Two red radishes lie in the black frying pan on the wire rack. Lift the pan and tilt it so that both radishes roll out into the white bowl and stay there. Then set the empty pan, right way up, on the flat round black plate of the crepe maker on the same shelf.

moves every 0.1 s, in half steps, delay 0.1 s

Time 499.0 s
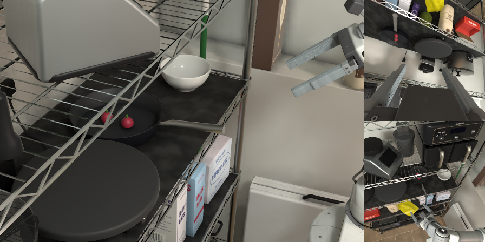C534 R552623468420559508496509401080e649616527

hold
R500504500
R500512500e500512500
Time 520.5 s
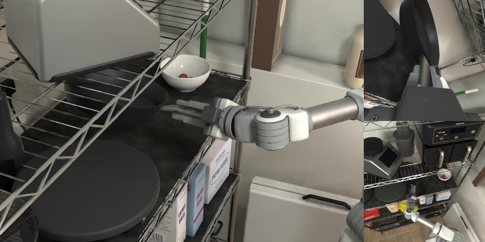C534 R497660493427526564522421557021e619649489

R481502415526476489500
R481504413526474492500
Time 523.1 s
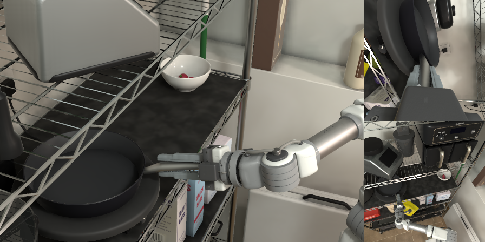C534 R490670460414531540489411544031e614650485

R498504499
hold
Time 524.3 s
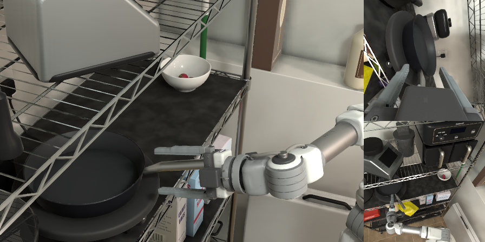C534 R491660442414531540489411544079e604652477

R534460465
R523474483
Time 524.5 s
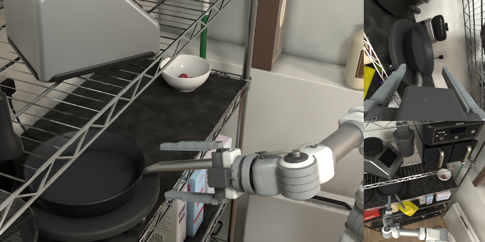C534 R495655438414531540489411544080e604653476

R513486490
hold
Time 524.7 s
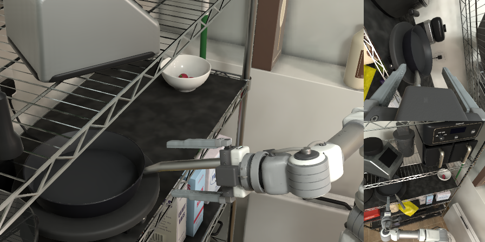C534 R497653436414530540489411544080e604653475

hold
hold
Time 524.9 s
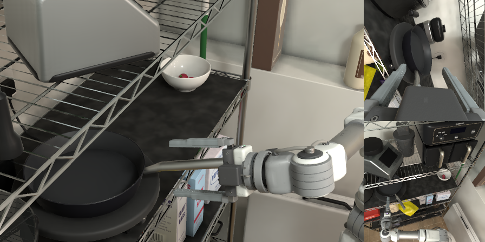C534 R497652436414530540489411544080e604653475

hold
hold
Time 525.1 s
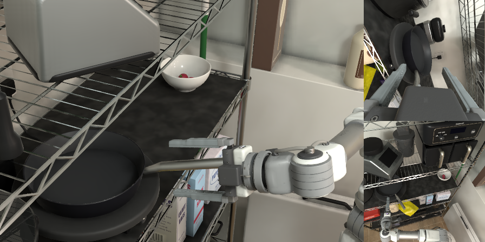C534 R497652436414530540489411544080e604653475

hold
hold
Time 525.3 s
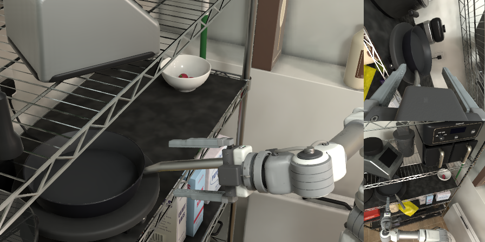C534 R497652436414530540489411544080e604653475

hold
hold
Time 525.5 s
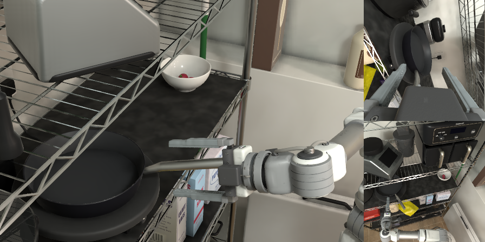C534 R497652436414530540489411544080e604653475

done
